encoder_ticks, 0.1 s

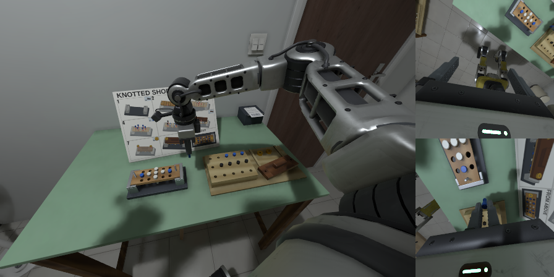R joints 106 38 -112 98 -79 77 -14, 461 -172 128, 0 -1 -100, 94 -35 0, 13. L joints 153 40 -110 107 -39 100 -117, 304 156 407, 0 0 -100, 0 -100 0, 110. Torso joints 387. Base. Head -31 39. Camera 113 -44 471, 67 -40 -63, -52 -86 0
3253,2485,770,3163,1146,2920,1890,13,3793,2506,795,3268,1604,3183,714,110,387,0,0,2048,1695,2492

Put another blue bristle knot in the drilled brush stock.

3236,2381,798,3098,1162,2925,1931,0,3793,2506,795,3268,1604,3183,714,110,387,0,0,2048,1695,2492
